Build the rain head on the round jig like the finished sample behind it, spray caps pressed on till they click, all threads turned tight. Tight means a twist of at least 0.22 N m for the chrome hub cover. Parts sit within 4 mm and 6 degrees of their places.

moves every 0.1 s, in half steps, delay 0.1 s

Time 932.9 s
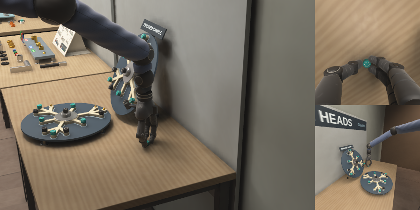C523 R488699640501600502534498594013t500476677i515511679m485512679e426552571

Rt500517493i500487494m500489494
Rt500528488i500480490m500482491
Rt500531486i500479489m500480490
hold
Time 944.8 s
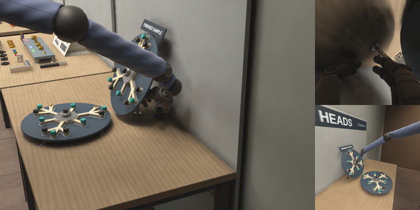C523 R492693709467560573422439515028t500474676i515525678m485526678e428574603

hold
R494504499500500500500
Rt500495502
hold
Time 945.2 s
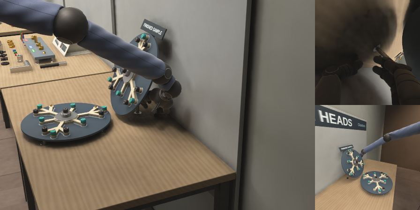C523 R493693709467560573422440515026t500477675i515525678m485526678e427575603

Rt500494502
Rt500493502
R494502497t500492503
R497504483t500491503
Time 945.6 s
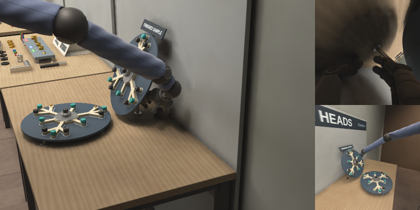C523 R493693709467560573422440515026t500476675i515525678m485526678e427575603

R500504467t500491503
R505504452t500490503
R507504442t500489503
R508504438t500488503
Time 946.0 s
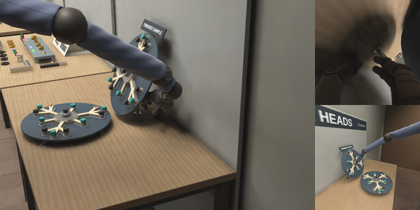C523 R494693701467560573422439514026t500477676i515525678m485526678e427574599

R508504436
R508504436t500487503
R508504438t500486503
R508504438t500485503
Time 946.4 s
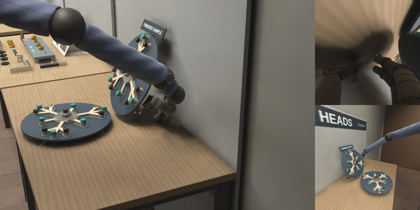C523 R496693691467560573422439514026t500476676i515525678m485526678e427574594

R508504436
R508506438t500485503
R508506438t500485503
R508506436t500484504
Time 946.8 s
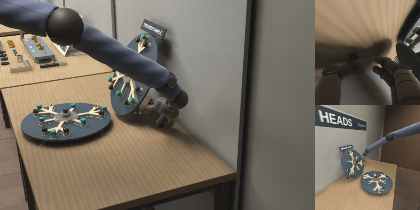C523 R499693678467560573422440514027t500475676i515525678m485526678e426573589

R508506436
R508506436t500483504
R507504440
R503496452t500483504
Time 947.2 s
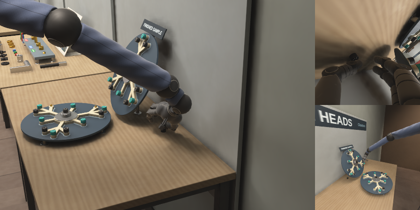C523 R501693666467560573422440514028t500474676i515525678m485526678e425573585

R503484462t500483503
R504472466
R506466469
R505468476t500497500
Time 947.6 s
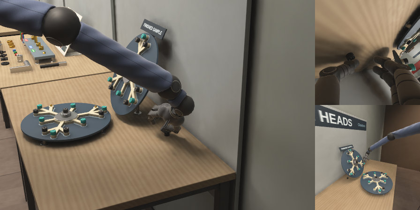C523 R503690659467560573422439515043t500460679i515525678m485526678e425569581

R503474484t500510499
R499486494t500514498
R498494498t500512498
R498496500
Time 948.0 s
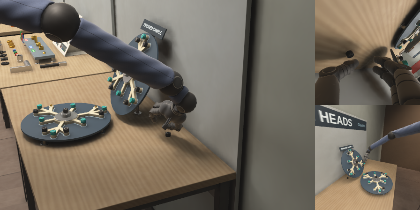C523 R504686657467560573422439515034t500469678i515525678m485526678e426567580

hold
hold
hold
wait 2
R496494501
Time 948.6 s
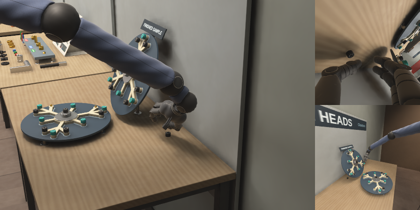C523 R504687656467560573422439515030t500472677i515525678m485526678e426567580

hold
hold
hold
R496476501
R498460502496502499500
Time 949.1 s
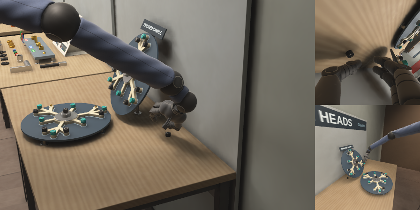C523 R504686657467560573422439515030t500472677i515525678m485526678e426566579

R500462502484508497500
R502478502471512492500
R503484505463516491500
R507492505451522491500e509470516
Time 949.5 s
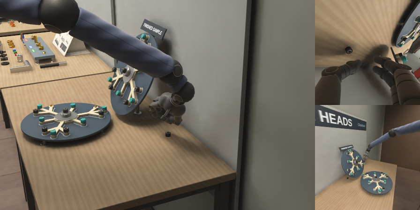C523 R505680657475573563422446531030t500472677i515525678m485526678e427554574

R507500505441526489500e514480533
R507504507435526489500
R508506510433528487500
R508514512439526488500
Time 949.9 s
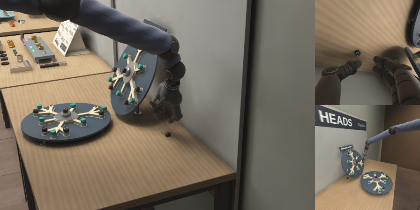C523 R508682658491595529429474565030t500473677i515525678m485526678e429548582

R507520507449520490500
R503526505465514493500
R500526502480506496500
R497516495492502498500
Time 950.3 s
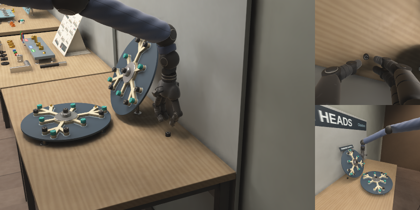C523 R510687658498600505436495576030t500473677i515525678m485526678e432550597

R496504499
hold
hold
hold
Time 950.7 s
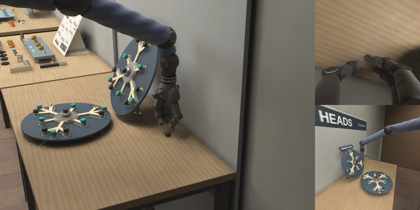C523 R510689658498600503436496576030t500473677i515525678m485526678e432551598

R496514501
R496532499498502500500
R496540499
R496536501
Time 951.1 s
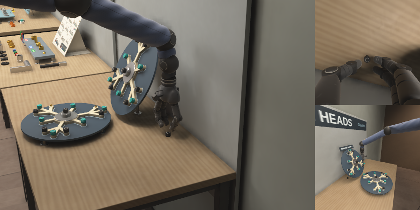C523 R510695658498600502436497577030t500473677i515525678m485526678e432554602

R496530497
R494522499
R496510499
hold
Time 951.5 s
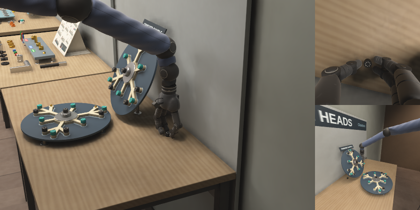C523 R510700658498600502436497577030t500473676i515525678m485526678e431557603

hold
Rt500504500i500495500m500495500
hold
Ri500495500m500495500
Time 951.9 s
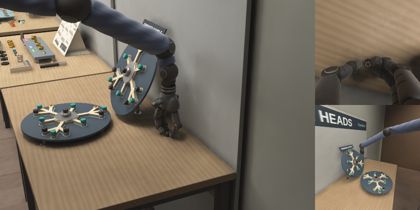C523 R510700658499600502436498577027t500474676i515523678m485523678e431557603

Rt500504500i500495500m500494500
Ri500495500m500495500
Rt500504500i500495500m500494500
Rt500504500i500495500m500494500
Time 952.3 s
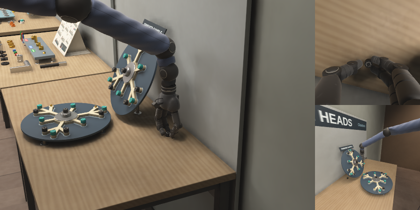C523 R510700658499600501437498577019t500475676i515517678m485517678e431557603

Rt500505500i500495500m500494500
Ri500495500m500494500
Rt500500499i500494500m500494500
Rt500505498i500496498m500496498
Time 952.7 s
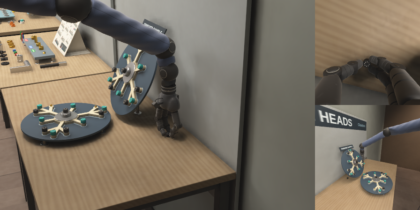C523 R510699658499600501437498577013t500475677i515512679m485511679e431557604

Rt500517494i500489495m500489495
Rt500529488i500483491m500483491
Rt500531486i500481490m500481490
Rt500529487i500480490
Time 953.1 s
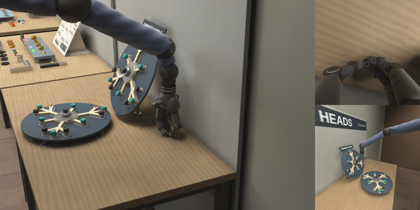C523 R510700658499600502436498577008t500478675i515511678m485508677e431557604

Rm500481490
R494502501t500527488i500479490
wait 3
R494488501
R494466501
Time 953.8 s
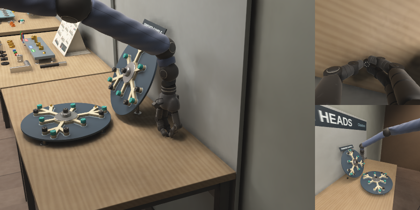C523 R510699658498600502436497577008t500479675i515511677m485508677e431557603

R477444493e502470470
R442432483e499454433
R408438470
R386458466
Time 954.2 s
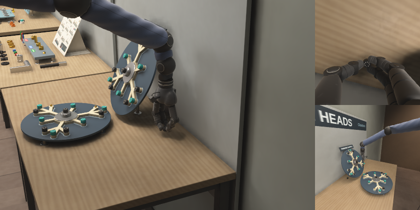C523 R503689656499600502436498577008t500479675i515511677m485508677e430547586

R379476464502500502500
R375482462
R377482464501500504500
R372482465
